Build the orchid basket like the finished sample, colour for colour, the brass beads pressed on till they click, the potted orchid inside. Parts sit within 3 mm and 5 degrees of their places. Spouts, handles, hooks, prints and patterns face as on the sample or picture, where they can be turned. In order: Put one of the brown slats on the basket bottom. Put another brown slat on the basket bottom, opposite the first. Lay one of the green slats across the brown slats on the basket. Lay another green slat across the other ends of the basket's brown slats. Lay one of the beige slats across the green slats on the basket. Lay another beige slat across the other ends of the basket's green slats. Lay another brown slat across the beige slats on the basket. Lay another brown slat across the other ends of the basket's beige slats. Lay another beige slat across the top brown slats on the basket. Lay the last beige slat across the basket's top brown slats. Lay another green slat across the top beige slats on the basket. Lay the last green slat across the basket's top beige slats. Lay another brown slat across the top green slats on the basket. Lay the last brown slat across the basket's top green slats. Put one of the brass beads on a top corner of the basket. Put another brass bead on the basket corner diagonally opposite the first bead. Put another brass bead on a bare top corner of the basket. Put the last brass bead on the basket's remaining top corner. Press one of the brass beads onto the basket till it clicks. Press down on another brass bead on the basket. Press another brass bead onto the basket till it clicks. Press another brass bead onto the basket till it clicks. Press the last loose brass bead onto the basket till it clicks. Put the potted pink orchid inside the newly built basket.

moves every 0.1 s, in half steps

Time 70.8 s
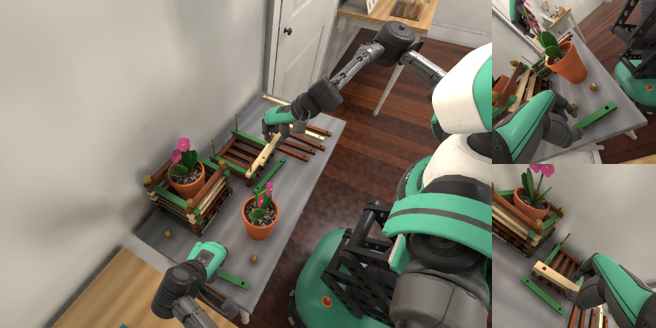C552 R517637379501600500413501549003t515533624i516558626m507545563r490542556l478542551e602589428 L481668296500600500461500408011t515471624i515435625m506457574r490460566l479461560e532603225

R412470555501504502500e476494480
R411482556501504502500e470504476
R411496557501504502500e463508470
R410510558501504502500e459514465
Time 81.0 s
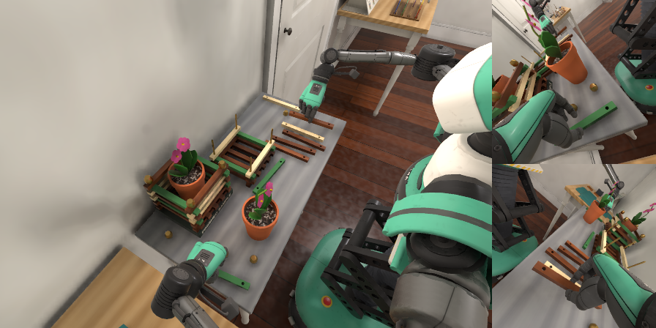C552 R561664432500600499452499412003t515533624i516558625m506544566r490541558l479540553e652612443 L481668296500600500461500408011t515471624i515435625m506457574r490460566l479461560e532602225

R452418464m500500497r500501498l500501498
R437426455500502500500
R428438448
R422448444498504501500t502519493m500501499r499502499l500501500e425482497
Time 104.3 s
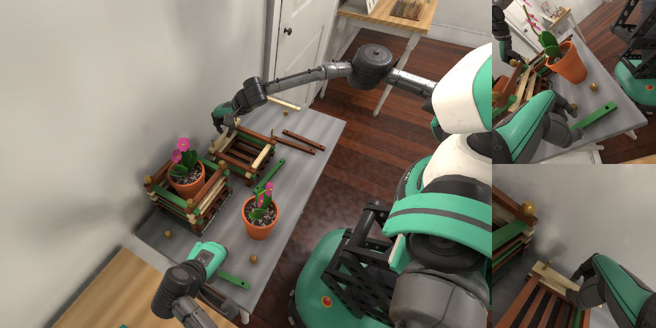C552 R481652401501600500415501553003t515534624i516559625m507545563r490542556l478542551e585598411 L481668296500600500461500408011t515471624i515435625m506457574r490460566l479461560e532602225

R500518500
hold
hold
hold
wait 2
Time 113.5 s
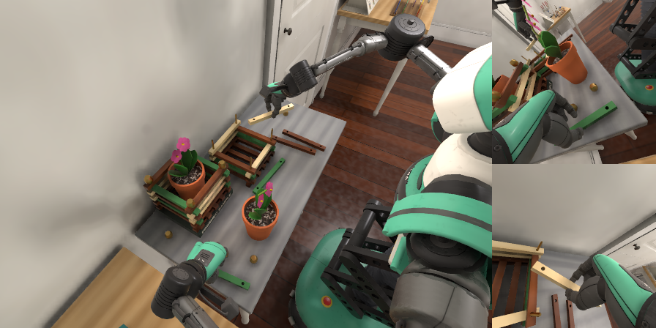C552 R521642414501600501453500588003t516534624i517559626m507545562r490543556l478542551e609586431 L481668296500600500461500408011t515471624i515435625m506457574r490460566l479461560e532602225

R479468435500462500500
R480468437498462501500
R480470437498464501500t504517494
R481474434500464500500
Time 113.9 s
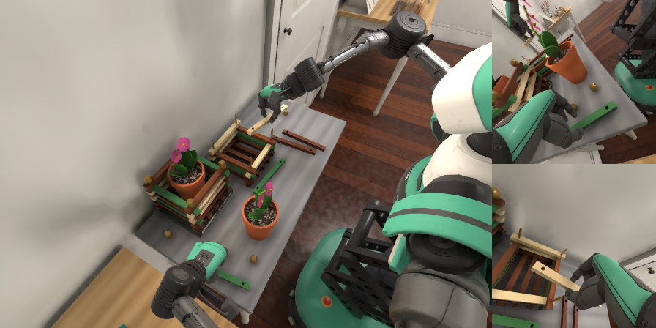C552 R517636402500600500433500574003t516534624i517559626m507545562r490543556l478542551e606584429 L481668296500600500461500408011t515471624i515435625m506457574r490460566l479461560e532603225

R479478431500464500500e483490486
R479488431498468501500e480490483
R480504439498478501500
R486518456500488500500
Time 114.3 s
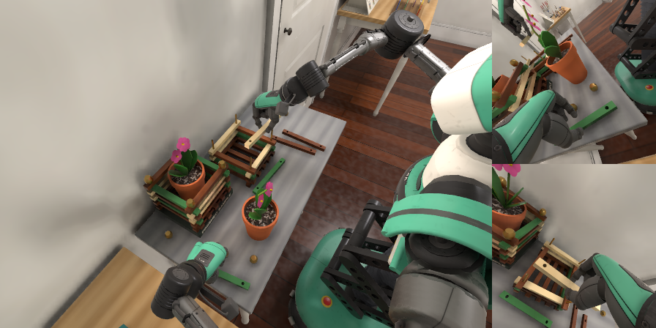C552 R513633386500600500417500555003t518534624i517559626m507545562r490543556l478542551e602583426 L481668296500600500461500408011t515471624i515435625m506457574r490460566l479461560e532603225

R492524477500494500500
R499522492
R501512497
R500504500
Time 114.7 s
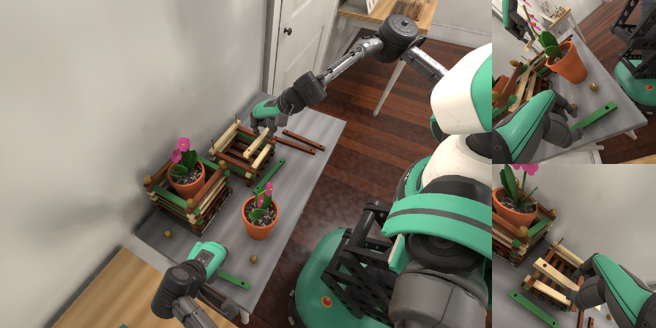C552 R512637383500600500415500553003t518534624i517559626m507545562r490543556l478542551e600585425 L481668296500600500461500408011t515471624i515435625m506457574r490460566l479461560e532603225

hold
hold
hold
R502498499501496502500
R503498501503494501500
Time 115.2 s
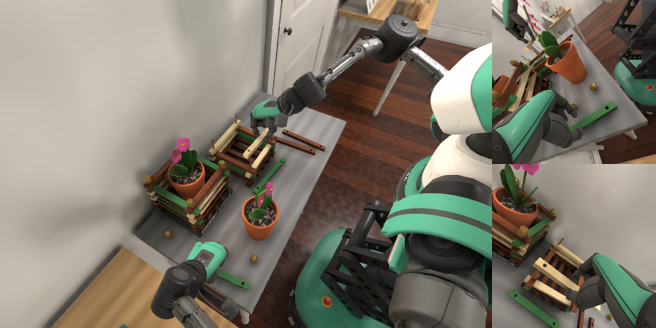C552 R512637383500600500415500552003t518534624i517559626m507545562r490543556l478542551e600585425 L481668296500600500461500408011t515471624i515435625m506457574r490460566l479461560e532603225

R503500501504492500500
R503500501505490502500t501517494i502482493
hold
hold
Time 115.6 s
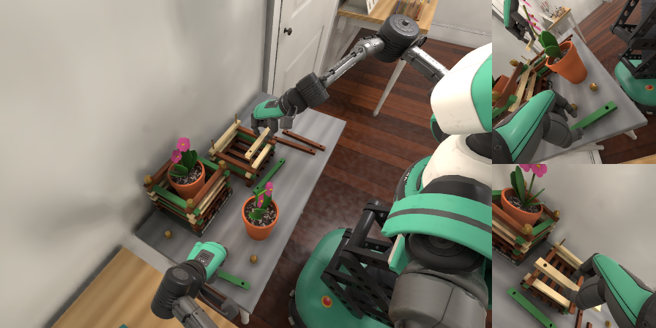C552 R512638383499600503412498547003t517534624i516559626m507545562r490543556l478542551e601585426 L481668296500600500461500408011t515471624i515435625m506457574r490460566l479461560e532603225

hold
R502506499498496501500
R500512500497494499500
R500516500
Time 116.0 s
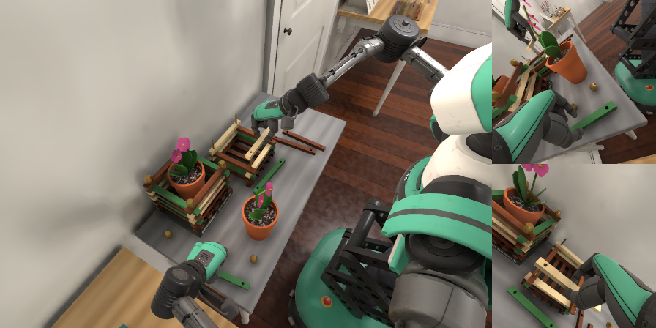C552 R512638383499600503411498546003t517534624i516559626m507545562r490543556l478542551e601586426 L481668296500600500461500408011t515471624i515435625m506457574r490460566l479461560e532603225

R500518500
R502522499
R502528499
R500544500e496514500
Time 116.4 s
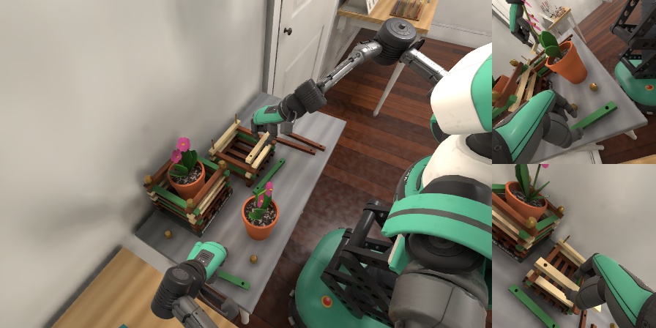C552 R512644383499600502411498545003t517534624i516559626m507545562r490543556l478542551e601588427 L481668296500600500461500408011t515471624i515435625m506457574r490460566l479461560e532603225

R500558500e496518502
R500550500t500517494
R502538499
R500518500
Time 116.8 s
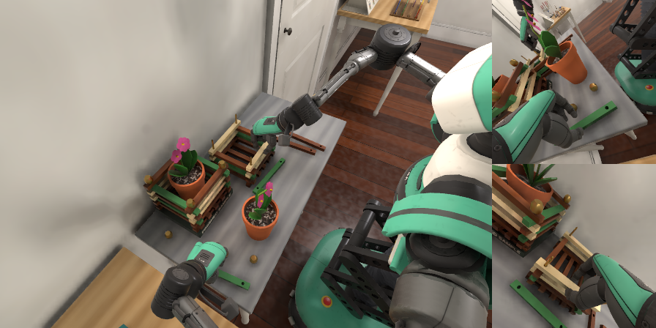C552 R512654383499600502411498545003t517534624i516559626m507545562r490543556l478542551e600592427 L481668296500600500461500408011t515471624i515435625m506457574r490460566l479461560e532603225

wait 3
Rt500513496i502486495
Rt500504499i501495499
Rt500499500i500501500
Rt500499500i500501500
Rt500498500i500502500
Rt500498500i500502500
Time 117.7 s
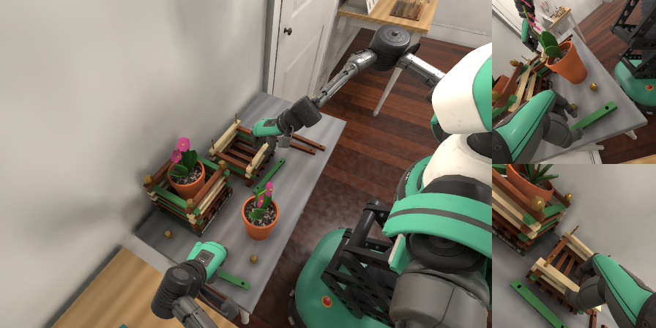C552 R512655383499600502411498545006t516532624i516561626m507545562r490543556l478542551e600592427 L481668296500600500461500408011t515471624i515435625m506457574r490460566l479461560e532603225

Rt500496500i499504500
Rt500497500m500500501r500500501l500500501
Rt499499500m500499505r500500503l500498503
Rt499500500m500499504r500499504l501497505
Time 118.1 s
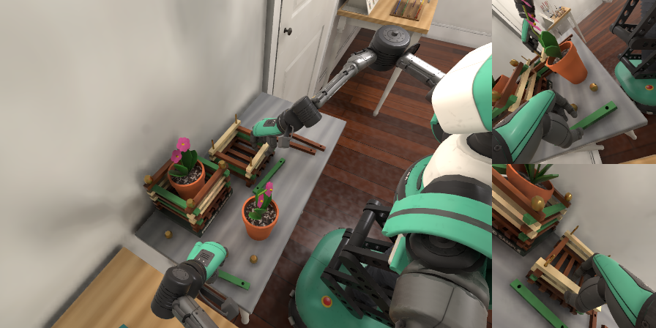C552 R512655383499600502411498545011t516528624i515565626m507545564r490542557l478542552e600592427 L481668296500600500461500408011t515471624i515435625m506457574r490460566l479461560e532603225

Rm500499507r500498507l501499504
Rr500499504l500500502
R500496500r500501503l500500502
R502486499m500500502r500500502
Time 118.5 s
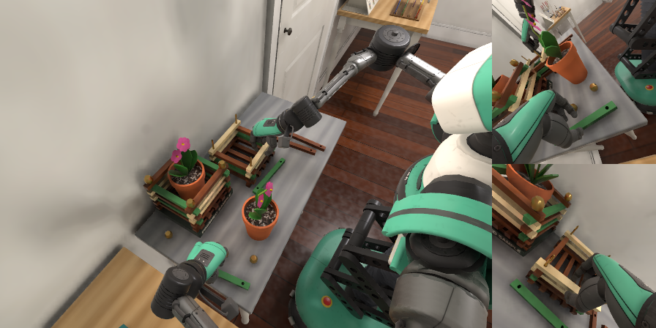C552 R512655383499600502411498545011t515529624i515566626m507543570r490541563l478540556e600592427 L481668296500600500461500408011t515471624i515435625m506457574r490460566l479461560e532603225

R508476499m499500502r500499503
R524474494502504504500l501500502
R539476490503508507500m500500502
R545490487504510509500m500500502
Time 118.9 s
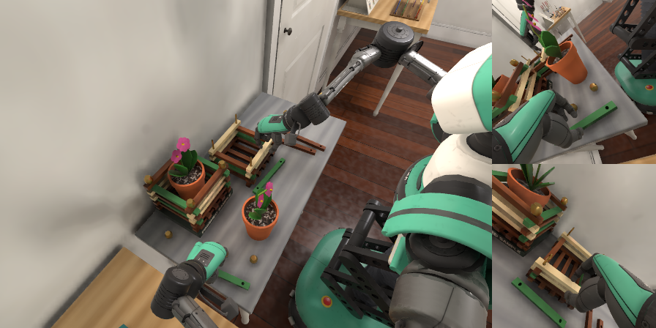C552 R515650383497600503412496546011t515529624i515566626m506543572r490540566l478540558e602590428 L480668296500600500461500408011t515471624i515435625m506457574r490460566l479461560e532603225

R543508488504512509500l500499501e511492506
R533532490507514510500
R524552494507514510500
R515566496507514510500
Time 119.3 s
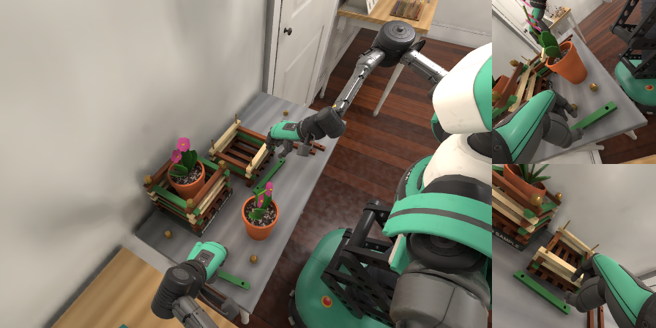C552 R523654381490599507417488554011t515529624i515566626m506543574r490540566l478539560e603591429 L481668296500600500461500408011t515471624i515435625m506457574r490460566l479461560e532602225

R509568496507514510500e475532487
R505556496505510507500
R502538499
R500520500
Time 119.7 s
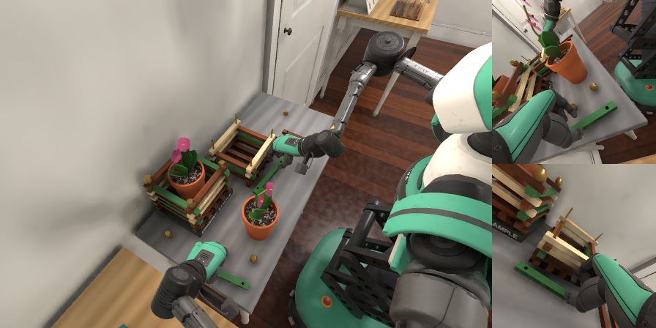C552 R524666381485598512422481560011t515529624i515566626m506543574r490540566l478539560e599597426 L481668296500600500461500408011t515471624i515435625m506457574r490460566l479461560e532602225

hold
hold
hold
R502514499
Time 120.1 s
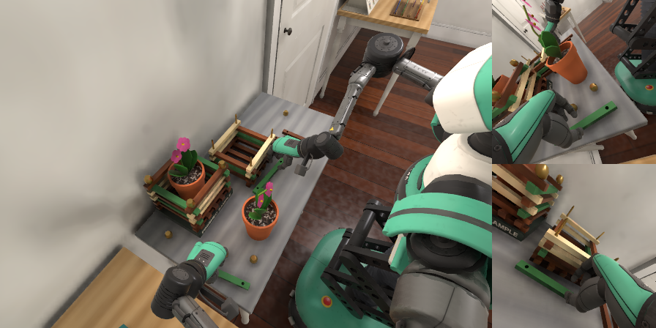C552 R524668381485598512422481560011t515529624i515566626m506543574r490540566l478539560e598597426 L481668296500600500461500408011t515471624i515435625m506457574r490460566l479461560e532602225

R502530499
R500534500
R500528500
R500516500e494502496
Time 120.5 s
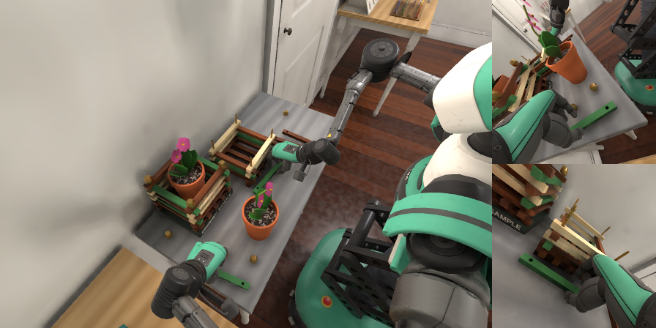C552 R524674381485598512422481560011t515529624i515566626m506543574r490540566l478539560e598601426 L481668296500600500461500408011t515471624i515435625m506457574r490460566l479461560e532602225

hold
hold
Rt500499500
Rt500502500i501495499
Rt500504500i501493499
